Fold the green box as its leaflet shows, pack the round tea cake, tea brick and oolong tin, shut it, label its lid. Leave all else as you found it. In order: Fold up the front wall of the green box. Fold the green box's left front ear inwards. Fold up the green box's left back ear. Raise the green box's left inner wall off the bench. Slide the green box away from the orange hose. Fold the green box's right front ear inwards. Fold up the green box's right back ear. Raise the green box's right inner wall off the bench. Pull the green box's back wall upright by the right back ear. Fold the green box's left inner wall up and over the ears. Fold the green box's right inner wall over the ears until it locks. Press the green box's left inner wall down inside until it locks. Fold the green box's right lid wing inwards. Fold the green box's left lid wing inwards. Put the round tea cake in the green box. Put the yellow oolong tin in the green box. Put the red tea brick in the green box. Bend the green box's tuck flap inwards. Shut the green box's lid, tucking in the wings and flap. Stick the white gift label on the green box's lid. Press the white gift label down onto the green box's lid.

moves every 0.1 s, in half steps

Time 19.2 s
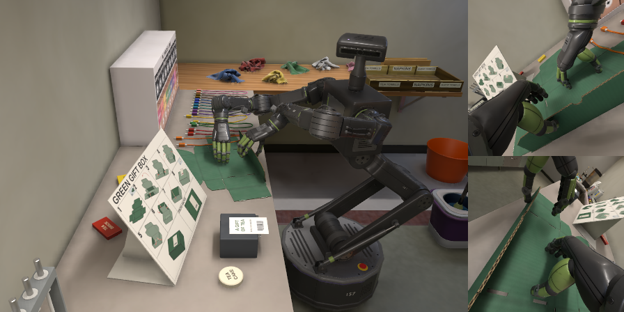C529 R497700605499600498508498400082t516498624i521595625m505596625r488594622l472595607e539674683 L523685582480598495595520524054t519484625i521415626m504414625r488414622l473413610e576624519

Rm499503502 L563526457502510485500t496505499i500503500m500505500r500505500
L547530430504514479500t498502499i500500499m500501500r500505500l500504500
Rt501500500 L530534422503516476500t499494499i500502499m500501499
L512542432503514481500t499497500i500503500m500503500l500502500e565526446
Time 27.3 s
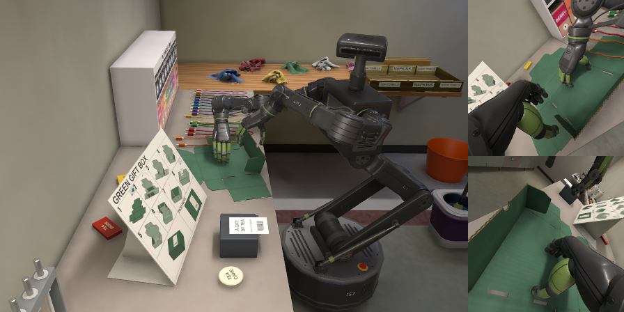C529 R497700605499600498508498400080t515498624i521593625m504595624r488594622l472595607e539674683 L521667575499600500600500494061t515495625i520410626m504427621r488420621l473415609e588622509

Lt501515500i495486499m502536458r502543461l507546479
Lt501513499i496487498m502522463r502533449l506543458
Lt500510498i498492498r502515464l503522456
Lm501502492r501502485l500504474
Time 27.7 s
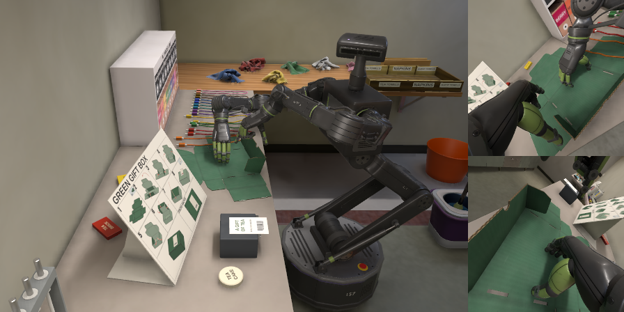C529 R497700605499600498508498400080t515498624i521593625m504595624r488594622l472595607e539674683 L521667575499600500600500494069t515511624i516396624m506456580r490460571l479462567e588622509

Lm500500494r500500498l499497490
Lt500496501i500503501r500500496l500499495
L489506491500512500500t500489501i500511501
L476516478500528500500t500488501i500511501l501501498
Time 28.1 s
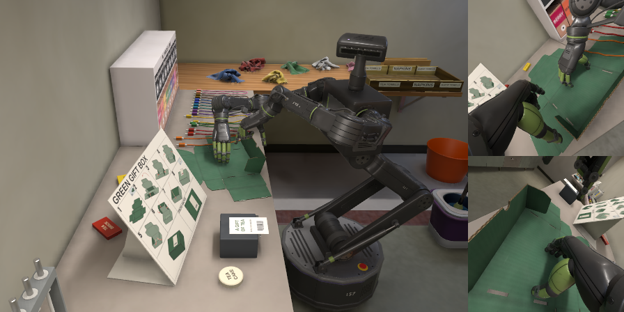C529 R497700605499600498508498400080t515498624i521593625m504595624r488594622l472595607e539674683 L519668573499600500599501487060t515505625i516402626m506456575r490460567l478460560e588623508

L468522468502536501500t500488499i500513498e515530476
L468520465502536501500t499490493i499512489
L469520466501536503500t500488487i500514483
L468520468501536503500t501488489i500507493
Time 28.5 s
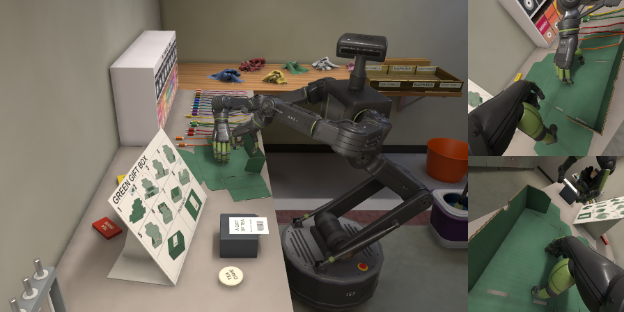C529 R497700605499600498508498400080t515498624i521593625m504595624r488594622l472595607e539674683 L513673566498600501592502461036t515489616i515420612m506456575r490460567l479461560e590630504

L467522470502536504500t500494498i500504500m500500498r500499498l500500499
L465524469502536504500t500498494i500501496m500501500r500499500l500499500
L465526469501536503500t500496493i501505492m500500499r500500499
L462530471501538503500t501492492i502507492m500500498r500500498l500500498
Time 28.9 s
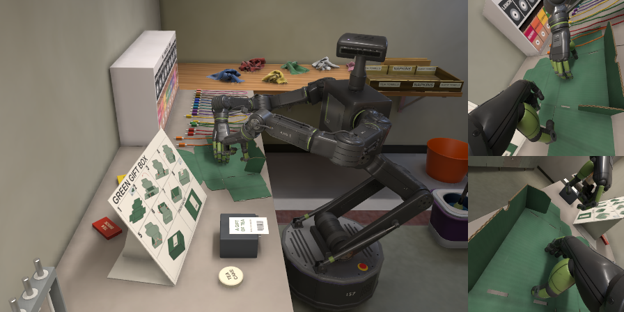C529 R497700605499600498508498400080t515498624i521593625m504595624r488594622l472595607e539674683 L505679559496600503578505437028t516483608i516424608m506457574r490460566l479460560e589638503

L458538473502538501500t500500499i500500501m500499500r499500500l500501500
L458544473502536501500t500503500i500497501m500500501r500500501
Rt500502501 L455546474502536504500l500500501
L453550473502536504500t500502499
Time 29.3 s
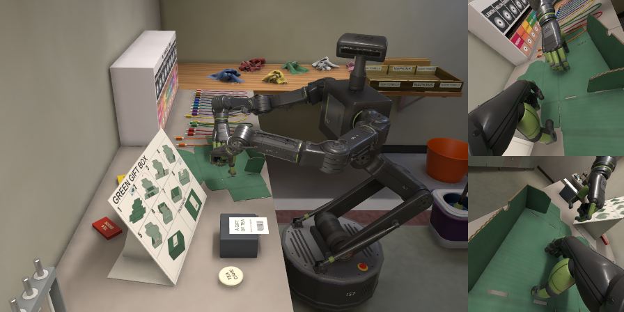C529 R497700605499600498508498400080t515498624i521593625m504595624r488594622l472595607e539674683 L495689552496600506557508419030t516484608i516422608m506456574r490460566l478461559e581647508

L455554474501534503500
L460556477501530503500
L475552487502520501500
L490544494e487514520
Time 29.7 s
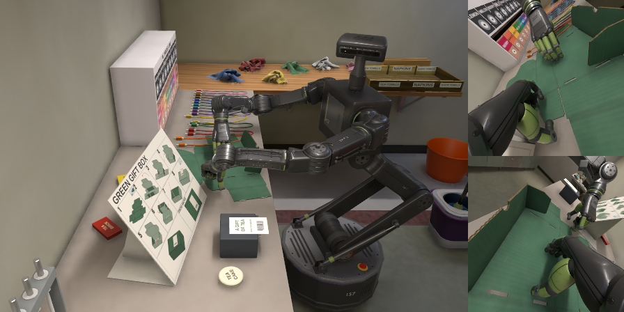C529 R497700605499600498508499400080t515498624i521593625m504594624r488594622l472595607e539673683 L489701549497600509541510409030t516484607i516422608m506456574r490460566l478461559e571655519

L497532498
L499520502
L498510511
L496506517
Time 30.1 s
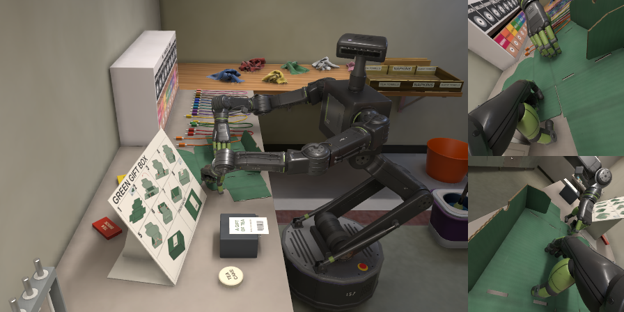C529 R497700605499600498508499400080t515498624i521593625m504594625r488594622l472595607e539674683 L488704549496600509541509409030t516484607i516422608m506456574r490460566l478461559e571656520

L494504520
L494504520
L495504518
hold
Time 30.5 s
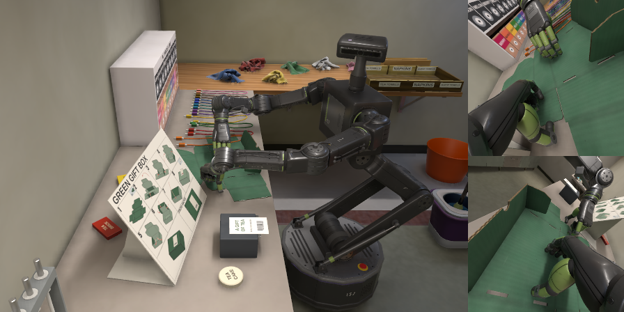C529 R497700605499600498508498400080t515498624i521592625m504594625r488594622l472595607e539674683 L488704551496600508542509410033t516487608i516422608m506456574r490460566l478461559e570656521

hold
L498504511t500496499
L496500510
L496494510
L497484512t500495499
L496468517t500495498
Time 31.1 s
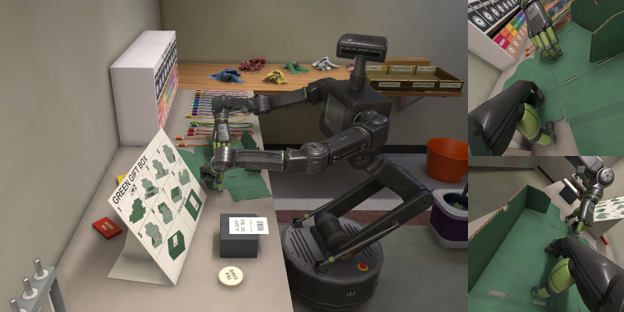C529 R497700605499600498508498400080t515498624i521592625m504594625r488594622l472595607e539674683 L488703551496600508542509409033t516487608i516422608m506456574r490460566l478461559e570655521

R501526506 L494456525
L492450535t500494497
L490450546t500493497
L486458555503502502500t500493497
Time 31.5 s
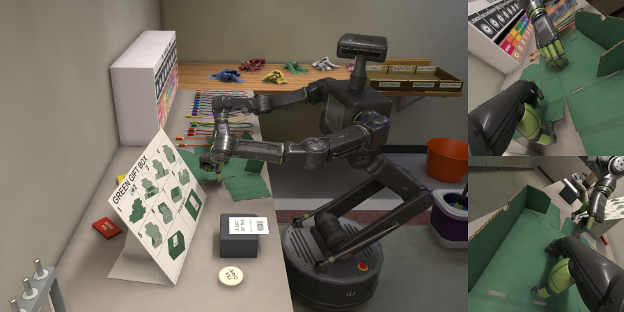C529 R497700605499600498508498400080t515498624i521592625m504594625r488594622l472595607e539674683 L487692554496600508542509410031t516486607i516422608m506456574r490460566l478461559e569650523

L484470563507502504500t499494497
Re503508499 L484488563511500505500e491500514
L485502561514500504500e493508512
L486506555511500505500
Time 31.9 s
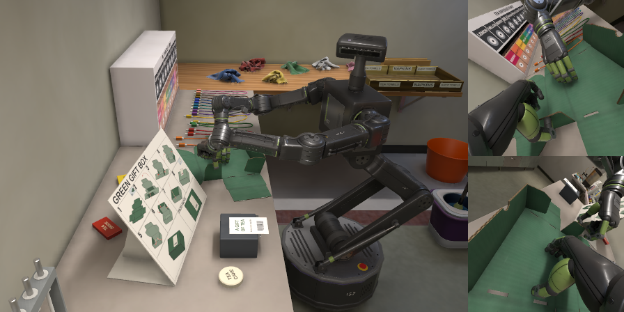C529 R497700605499600499508499400080t515499624i521593625m504595624r488594622l472595607e539674683 L483688568493599515540516410025t516479605i516422608m506456574r490460566l478461559e566650526

L487514554507500504500t500501500
L489526547503500502500t500502501
L489536543t500503501
L490544534t500504501
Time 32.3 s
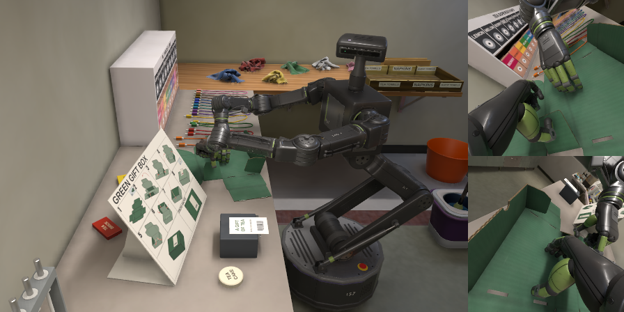C529 R497700605499600499508499400080t515498624i521593625m504595624r488594622l472595607e539674683 L481693578491598518540520411026t515481606i516422608m506456574r490460566l478461559e564654531

L494544525t500504501
L497528512t500504501
L500510504
hold
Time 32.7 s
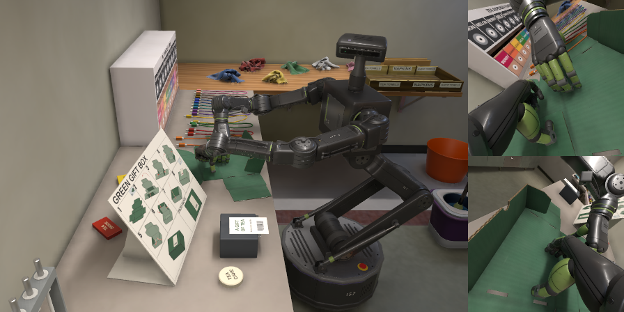C529 R497700605499600499508499400080t515498624i521593625m504595624r488594622l472595607e539674683 L480700582491598518540520411030t515485607i516422608m506456574r490460566l478461559e563657534

Lt501501500
hold
L499494497
L505464482
